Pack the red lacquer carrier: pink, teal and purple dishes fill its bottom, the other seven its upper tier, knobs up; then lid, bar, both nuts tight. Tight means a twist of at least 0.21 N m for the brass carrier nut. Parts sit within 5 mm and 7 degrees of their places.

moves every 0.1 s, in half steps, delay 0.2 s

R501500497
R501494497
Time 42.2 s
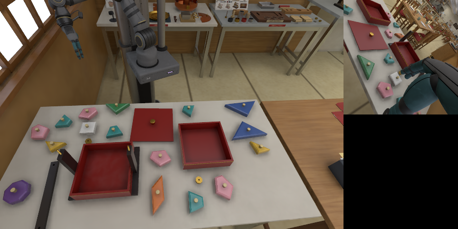C551 R391618445500600500545500411081t513490603i518589604m503589605e435572519

R501480497e500482500
R502460499e500464500
R502444499e502448499
R501438497e502444499
R501438497e501444497
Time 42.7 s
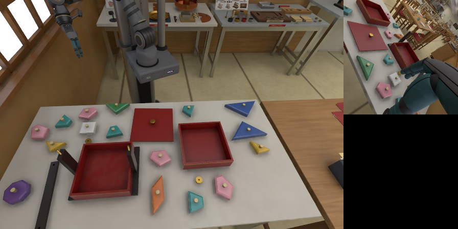C551 R391614445500600500545500411081t513490603i518589604m503589605e435568519

R503444496e500446500
R501458497e499448503
hold
hold
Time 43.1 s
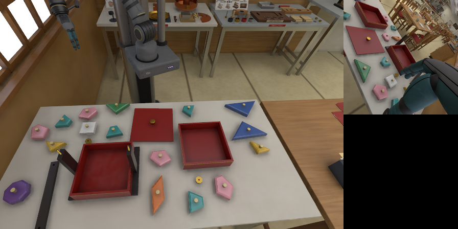C551 R391604445500600500545500411081t513490603i518589604m503589605e435559519

hold
hold
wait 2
Ri501500500
Rm501500500
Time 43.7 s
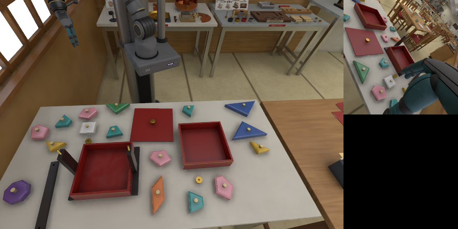C551 R391602445500600500545500411081t513490603i519589604m504589605e435557519

Ri502500500m502500500
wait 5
R504496498
R503488496504506503500
R505474493507512505500e515488494
R508456489511522508500e525482491
R511440483516532512500e535478485
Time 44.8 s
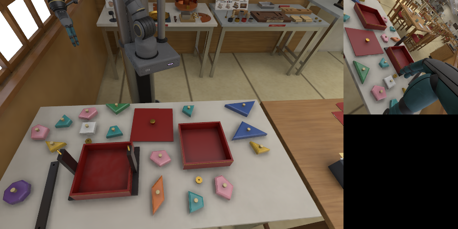C551 R391601445500600501544501410081t513490603i520589604m505589605e436556519

R519426476519542514500e547472477
R528416464520552516500e557468466
R539410451520562519500e565466457
R552412437517570523500e573466446
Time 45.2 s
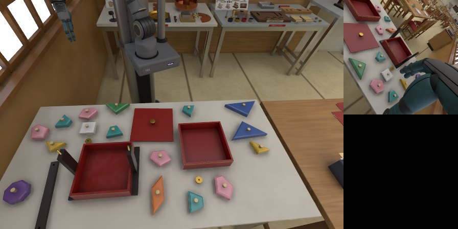C551 R393591443494599510526512404081t513490603i520589604m505589605e443552515

R563420420513574525500e575470434
R574436402509578525500
R581458385502580524500
R585482371496580523500
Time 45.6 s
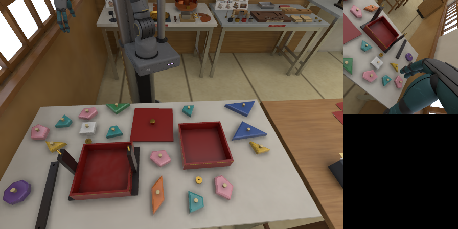C551 R400578435489597522491521403081t513490603i520589604m505589605e452547509

R584510363489578522500
R583538356484576520500e548514392
R577562357479570516500e534522395
R569584364476566511500e519530398
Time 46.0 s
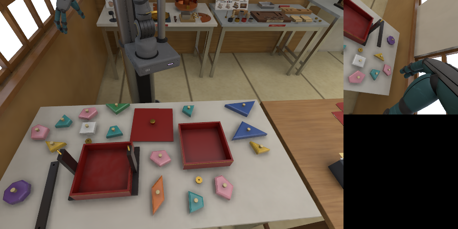C551 R415574413488595528442516420081t513490603i520589604m505589605e465546488

R563600374473560505500e511536403
R557610387470554500500e502540412
R548610401471550498500e496542422
R539604417472544495500e491540434
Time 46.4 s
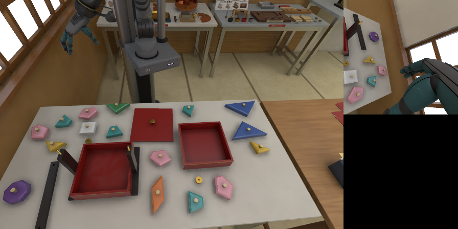C551 R426588390490597520416503447081t513490603i520589604m505589605e468552472

R531594433476538493500e490536444
R526580447477532492500e488530457
R520564462482526492500e489524467
R513544474487520493500e490518478
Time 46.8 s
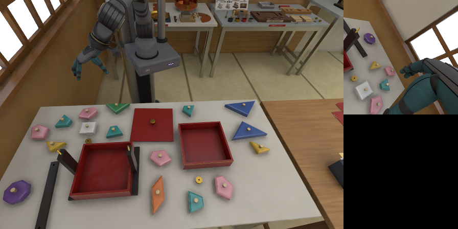C551 R433605376496600507405499469081t513490603i520589604m505589605e466558461

R507526484
R503512494
hold
hold
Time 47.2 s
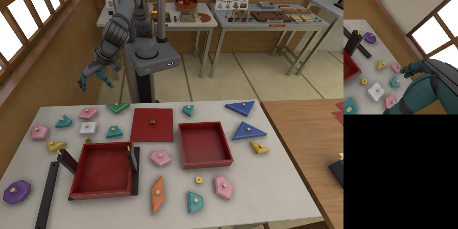C551 R435612372500600501402500479081t513490603i520589604m505589605e465561458

hold
R500524500t500504501i500492501m500495500
R500554500t500510501i500487501m500489500
R500596500t500511501i500487500m500488500
R500628500t500513500i500489500m500488500
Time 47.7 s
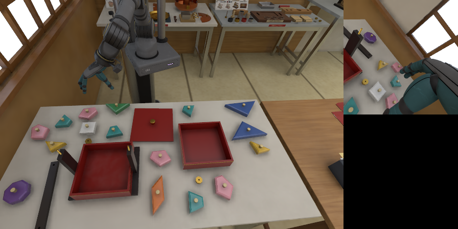C551 R435613372500600500402500480081t513490604i520587605m505588605e465561458

R500650500t500511500i500488500m500488500
R502660499t500511500i500489500m500488500
R502664499497500499500t500511500i500495500m500490500
R501662502t500504500i500496500m500495500
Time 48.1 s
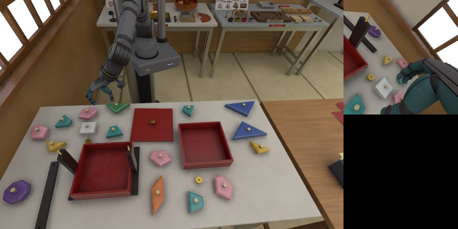C551 R435635372500600501402500480050t513507605i520568605m505571605e466565453

R501650502t500503500i500498500m500497500e503558455
R501630502t500502500
R501598502t501514498i499493499m500493498
R500570500t500501500i500499500m500499500
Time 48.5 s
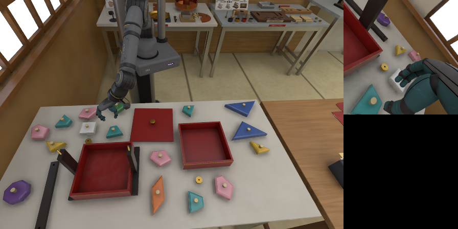C551 R435661372500600500402500480037t513514605i520563605m505563605e467574446

R500540500t500499500i500501500
hold
hold
hold
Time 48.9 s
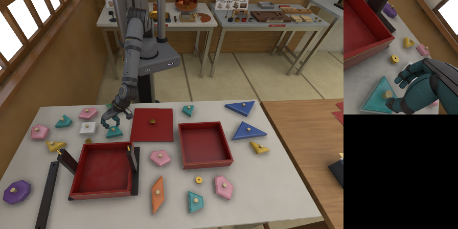C551 R435672372500600500402500480031t513517604i520561605m505561605e468579443

hold
R493518504t500505500i500495500m500495500
R488536507
R488542507t500505500i500495500m500495500
R493534504t500504500i500495500m500495500
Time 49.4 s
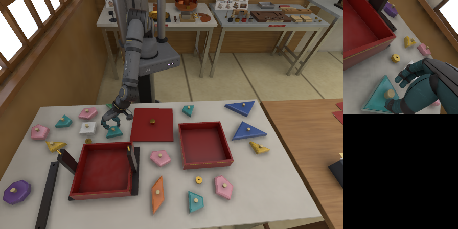C551 R435674372500600500402500480029t513519604i520560605m505560605e468580442

R498520501t500504500i500495500m500495500
R500510500t500504500i500495500m500495500
Rt500504500i500495500m500495500
Rt500505500i500495500m500495500
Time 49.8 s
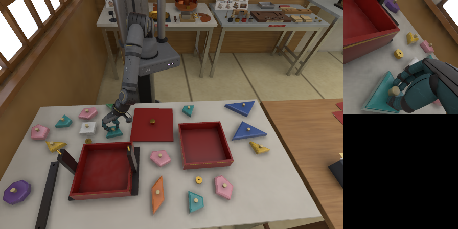C551 R434679373500600500402500480017t513523604i520553605m505553605e468583441

Rt500505500i500495500m500495500
Rt500505500i500494500m500495500
Rt500501500i500500499m500495500
Rt500504499i500497499m500499499
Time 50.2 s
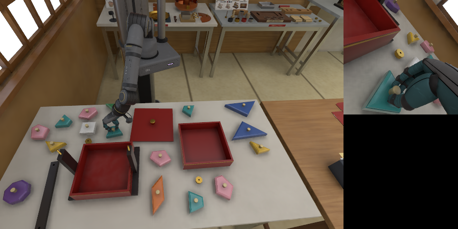C551 R434679373500600499402500479010t513526605i520549606m505547605e468583441

Rt500508497i499496498m500499498
R500502500t501511497i499494498m500498498
hold
Rm500497499
